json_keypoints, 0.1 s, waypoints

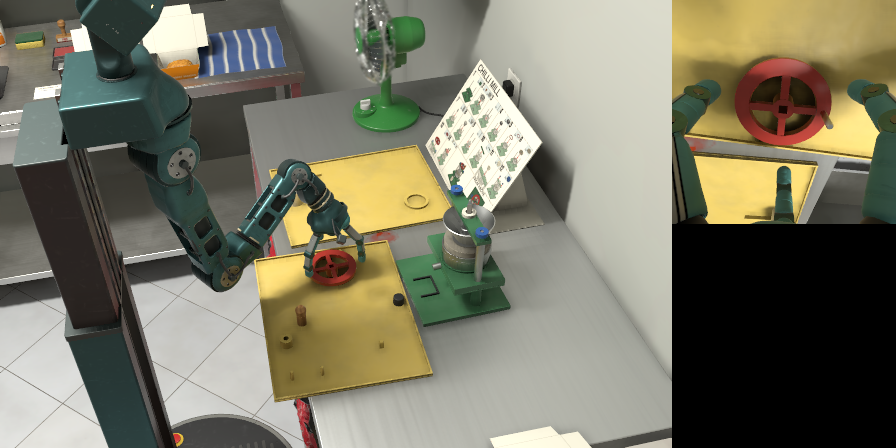R 400 140 67, 0 0 -100, -93 37 0, 134, tips 0 -75 152, 65 38 152, -65 38 152. Base. Camera 179 -1266 1356, 13 75 -64, 98 -20 -4
{"arm": {"points": [399.8, 139.9, 187.0, 471.5, 111.6, 66.9, 328.1, 168.4, 67.0], "thumb": [0.0, -75.2, 152.4], "index": [65.4, 37.8, 152.4], "middle": [-65.3, 37.7, 152.4]}, "base": [0.0, 0.0, 0.000]}

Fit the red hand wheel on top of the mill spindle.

{"arm": {"points": [401.7, 139.5, 165.4, 472.5, 110.4, 45.1, 330.1, 169.1, 45.7], "thumb": [0.0, -75.1, 152.5], "index": [65.7, 37.2, 151.9], "middle": [-65.7, 37.3, 151.9]}, "base": [-0.1, 0.0, 0.000]}
